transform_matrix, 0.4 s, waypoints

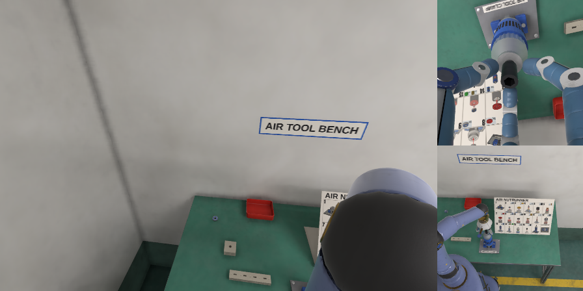R 230 -277 242, 0 0 -100, 92 39 0, 31, tips 0 -23 147, 21 12 147, -21 12 147. Base. Camera 27 125 789, 83 -25 -51, -28 -96 0
matrix: -0.394 0.919 0.002 0.230 0.919 0.394 0.003 -0.277 0.001 0.003 -1.000 0.242; gripper: 0.031; thumb: 0.000 -0.023 0.147; index: 0.021 0.012 0.147; middle: -0.021 0.012 0.147
base: 0.000 0.000 0.000

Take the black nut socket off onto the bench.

matrix: -0.395 0.919 0.002 0.227 0.919 0.395 0.002 -0.276 0.001 0.003 -1.000 0.242; gripper: 0.016; thumb: 0.000 -0.015 0.147; index: 0.013 0.008 0.147; middle: -0.015 0.008 0.147
